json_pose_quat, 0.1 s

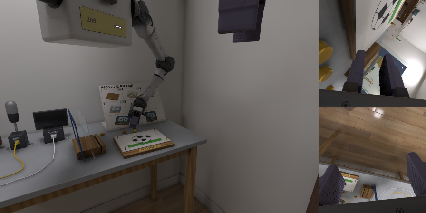R 577 -198 445, 0 0 -100, 0 -100 0, 94. L 5 217 64, 36 -82 -46, 46 -27 84, 24. Base. Camera 612 -470 398, -51 82 -25, 85 53 0
{"right": {"position": [0.577, -0.198, 0.445], "rotation": [0.000, 1.000, 0.000, 0.000], "gripper": 0.094}, "left": {"position": [0.005, 0.217, 0.064], "rotation": [0.521, 0.796, 0.306, 0.024], "gripper": 0.024}, "base": [0.000, 0.000, 0.000]}

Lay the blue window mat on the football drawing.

{"right": {"position": [0.577, -0.198, 0.444]}, "left": {"position": [-0.005, 0.200, 0.102], "rotation": [0.519, 0.773, 0.364, 0.021]}}
